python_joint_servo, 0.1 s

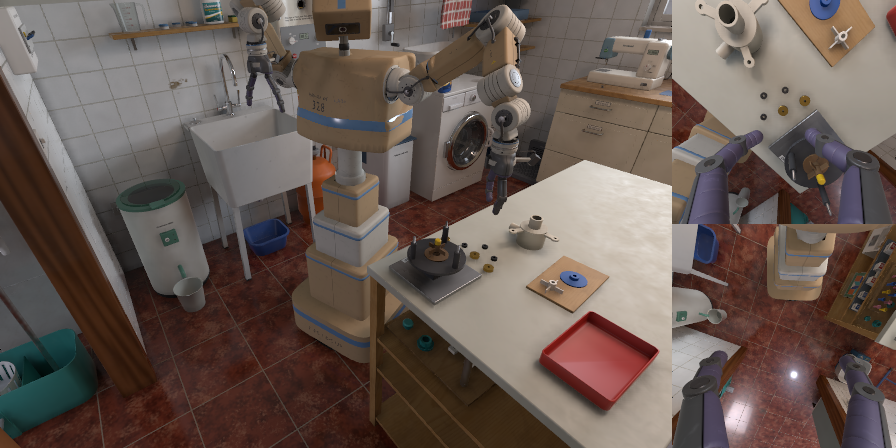R joints 147 0 -108 82 -84 58 75, 337 -83 384, 0 0 -100, 0 100 0, 126, tips 0 -74 146, 0 74 147. L joints -1 128 -32 98 -50 33 -48, 228 626 189, -1 1 -100, 85 52 0, 48, tips 0 33 146, 0 -32 146. Torso joints 516. Base. Camera 1150 822 702, -66 -52 -55, -60 80 -5
right.servo_j([2.563, -0.003, -1.891, 1.423, -1.471, 1.006, 1.309])
right.gripper.move(0.126)
right.move_thumb(0.000, -0.074, 0.146)
right.move_index(0.000, 0.074, 0.147)
left.servo_j([-0.025, 2.241, -0.561, 1.718, -0.880, 0.571, -0.846])
left.gripper.move(0.048)
left.move_thumb(0.000, 0.033, 0.146)
left.move_index(0.000, -0.032, 0.146)
torso.move(0.516)
base.move(0.000, 0.000, 0.000)

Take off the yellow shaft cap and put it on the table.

left.servo_j([-0.224, 2.270, -0.342, 1.702, -0.841, 0.587, -0.905])
